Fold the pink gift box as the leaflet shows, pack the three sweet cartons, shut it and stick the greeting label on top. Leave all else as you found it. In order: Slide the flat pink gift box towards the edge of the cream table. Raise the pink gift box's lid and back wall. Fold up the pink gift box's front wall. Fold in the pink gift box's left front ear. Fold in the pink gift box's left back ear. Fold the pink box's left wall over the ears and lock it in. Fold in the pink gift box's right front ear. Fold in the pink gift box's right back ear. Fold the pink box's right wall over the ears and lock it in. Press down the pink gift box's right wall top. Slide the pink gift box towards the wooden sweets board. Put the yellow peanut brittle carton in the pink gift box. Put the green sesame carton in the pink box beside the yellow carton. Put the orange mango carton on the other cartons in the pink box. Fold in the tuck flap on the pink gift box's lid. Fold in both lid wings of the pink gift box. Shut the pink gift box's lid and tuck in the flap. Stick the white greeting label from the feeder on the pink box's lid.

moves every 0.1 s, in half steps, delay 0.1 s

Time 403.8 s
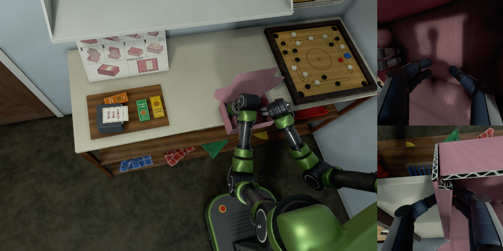C568 R629779387492594533403500475004t500495639i512517645m488516646e666754298 L592779382542587524410543503031t500525645i512477646m488477647e578750287

R498486500 Lt500529502
Rt500514493m500483494 L496524494
hold
R496498500500500498500t500515491i500486494m500482493
R496504500500500494500
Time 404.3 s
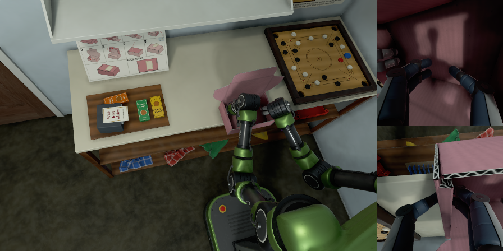C568 R629778387492594533403500475004t500496640i512517646m488517647e665754299 L592778382542587524410543503031t500525645i512477646m488477647e578750287

R496508500503500490500
R496510498503500490500 Lt500528502
R496510498503500490500
R496516498503500490500 Lt500527502
R496520498501500488500
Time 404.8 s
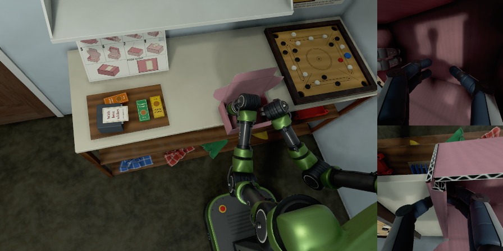C568 R629779387497594535403506475004t500495640i512517646m488516647e664753299 L592778382542587524410543503032t500526646i512477646m488477647e578750287

R496524498501500488500t500516490i500486495 Lt500526502
R498528498501500488500
R498532498t500513494i500483493m500479491 Lt500525502
hold
hold
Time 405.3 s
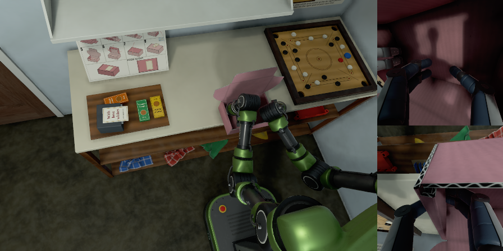C568 R628780387502592538404512475004t500494640i512515644m488514645e663753299 L592778382542587525410543503032t500526646i512477646m488477647e578750287

R502528498496500496500 Lt500524503
R502528498
hold
Lt500523502
R502520498494500502500t500514494i500487497m500484495 Lt500523502
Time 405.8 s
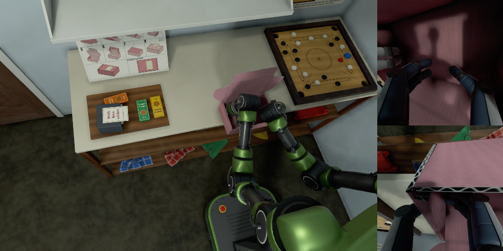C568 R628780387503592538404513475004t500492641i512514643m488513645e663753299 L591778382542587525410543503032t500526646i512477646m488477647e578750287

R500510500493500510500t500513495i500489497m500485495
R498498500491500518500t500507498i500494499m500492498
R500488502493498520500t500501499i500500499m500500499 Lt500523502
R500468504493498516500t500500499i500501499
R500438506t500499499i500502499m500502499 Lt500523502
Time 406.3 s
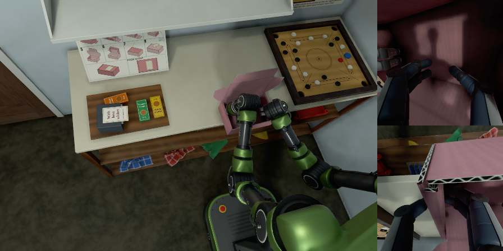C568 R628779387493594534403502474007t500490642i512514644m488514645e665754299 L591779382542587524410543503031t500525646i512477646m488477647e578751287

R500424508501500510500i500502500 Lt500523503
R502430508505500520500
R504450508508500534500 Lt500522503
R504468506508502544500i500498500
R504480506506506548500
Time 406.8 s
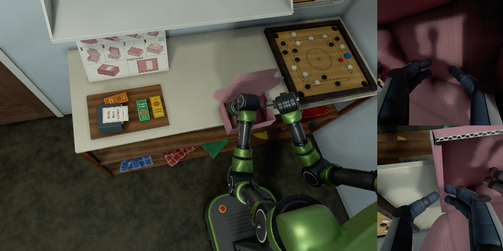C568 R628765389476590536405485474009t500490641i512516644m488515645e666753301 L591779382542587524410543503031t500525646i512477646m488477647e578750287

R504486506501510552500t500496501i500499500m500502500
R504488508497512554500t500494502i500502501m500503501
R504488508495514554500t500492503i500504502m500503501
R504488508493514554500t500493502i500504502m500503501
R502488508489516554500t500495502i500503502m500502501
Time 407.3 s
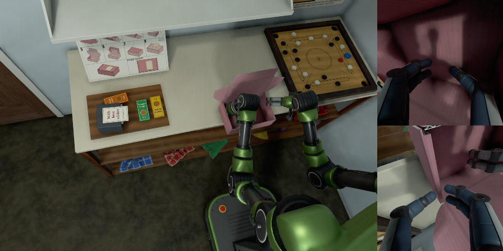C568 R628763391450578538414453482017t500483644i512517645m488518645e671755299 L591779382542587524410543503031t500525646i512477646m488477647e578750287

R502490508485516553500i500502501m500502501
R502488508481516553500
R502490508479516551500i500501500
R502488508475516549500
R502490508472514547500 Lt500521502
